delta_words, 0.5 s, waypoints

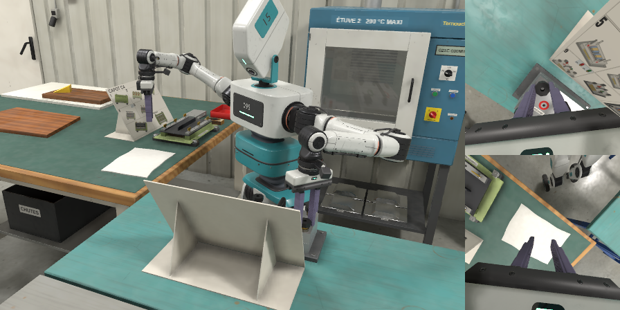R -355 499 1700, 0 100 0, 11 0 -99, 45. L 220 614 1026, 0 100 0, -91 0 -42, 34. Base. Camera 1622, 1 37 93, 100 -1 0

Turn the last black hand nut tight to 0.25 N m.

R right 0 tipaway 0 L right 0 cw 13 close 12
